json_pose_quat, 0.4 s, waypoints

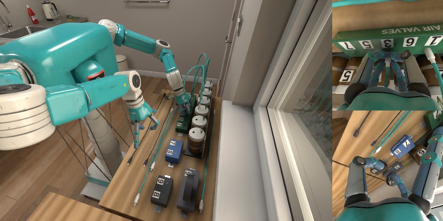R 416 -143 193, 22 0 -98, 98 -2 22, 26, tips 0 -19 111, 96 0 109, 0 20 111, -96 0 109. L 522 150 56, 36 -5 -93, -58 77 -27, 7, tips 0 10 121, 8 0 122, 0 -11 122, -12 0 122. Base. Camera 628 -539 672, -24 72 -66, 96 29 -4
{"right": {"position": [0.416, -0.143, 0.193], "rotation": [0.076, 0.708, 0.697, 0.079], "gripper": 0.026, "thumb": [0.000, -0.019, 0.111], "index": [0.096, 0.000, 0.109], "middle": [0.000, 0.020, 0.111], "ring": [-0.096, 0.000, 0.109]}, "left": {"position": [0.522, 0.150, 0.056], "rotation": [0.165, -0.331, 0.925, -0.088], "gripper": 0.007, "thumb": [0.000, 0.010, 0.121], "index": [0.008, 0.000, 0.122], "middle": [0.000, -0.011, 0.122], "ring": [-0.012, 0.000, 0.122]}, "base": [0.000, 0.000, 0.000]}

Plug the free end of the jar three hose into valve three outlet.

{"right": {"gripper": 0.027, "thumb": [0.000, -0.020, 0.111], "index": [0.095, 0.000, 0.109]}, "left": {"position": [0.521, 0.150, 0.036], "rotation": [0.163, -0.331, 0.925, -0.087], "gripper": 0.000, "thumb": [-0.001, -0.009, 0.108], "index": [-0.019, 0.000, 0.100], "middle": [0.000, 0.017, 0.101], "ring": [0.017, 0.000, 0.100]}}
